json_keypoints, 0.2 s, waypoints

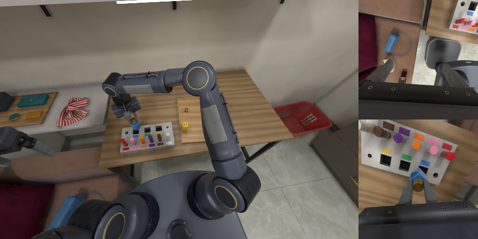R 466 123 150, 0 0 -100, -30 96 0, 24. L 271 385 322, 0 0 -100, 0 -100 0, 110. Camera 42 -15 704, 55 -14 -83, -24 -97 0
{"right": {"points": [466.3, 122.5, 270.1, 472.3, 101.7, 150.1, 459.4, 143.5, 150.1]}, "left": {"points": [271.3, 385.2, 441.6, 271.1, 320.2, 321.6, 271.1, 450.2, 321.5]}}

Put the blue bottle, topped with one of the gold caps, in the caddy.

{"right": {"points": [465.1, 137.5, 250.1, 471.1, 130.7, 130.0, 458.2, 146.0, 130.2]}, "left": {"points": [270.8, 383.9, 442.2, 270.7, 319.0, 322.2, 270.7, 449.0, 322.2]}}
